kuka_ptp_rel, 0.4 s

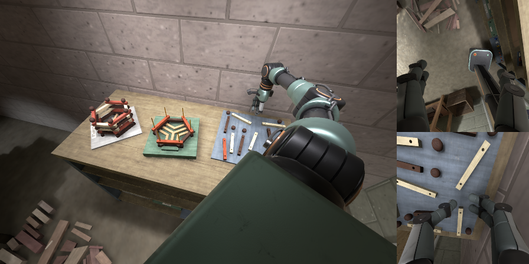R joints 3 73 51 77 -83 11, 337 -745 972, 0 4 -100, 66 -75 -3, 21, tips 0 -20 145, 12 18 146, -12 18 146. L joints 5 146 117 -35 74 -75, 379 351 1323, 0 0 -100, 0 -100 0, 126, tips 0 75 145, 12 -74 147, -12 -74 147. Torso joints 807. Base. Head -45 50. Camera 106 -56 1564, 45 -45 -77, -71 -71 0

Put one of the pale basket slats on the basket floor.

R: PTP_REL {A1 -13.00, A2 2.42, A3 -7.79, A4 11.35, A5 10.09, A6 -4.03}
R: GRIP(20.4)
L: PTP_REL {A1 -0.02, A2 -0.05, A3 -0.03, A4 -0.04, A5 0.01, A6 0.00}
